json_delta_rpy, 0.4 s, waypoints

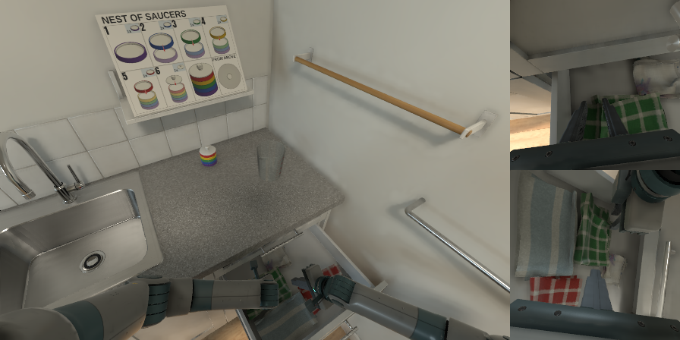R 521 -78 711, 36 44 -82, 68 48 56, 0. L 497 106 656, 38 32 -87, 63 -77 -1, 35. Base. Head 10 42. Camera 137 13 1621, 73 13 -67, 17 -99 0

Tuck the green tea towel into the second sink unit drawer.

{"right": {"position": {"x": -0.1, "y": 0.0, "z": -0.1}}, "left": {"position": {"x": -2.4, "y": 3.3, "z": 11.6}, "rotation": {"roll": 0.1, "pitch": 0.0, "yaw": 0.0}}, "head": {"pan": -0.1, "tilt": 0.0}}
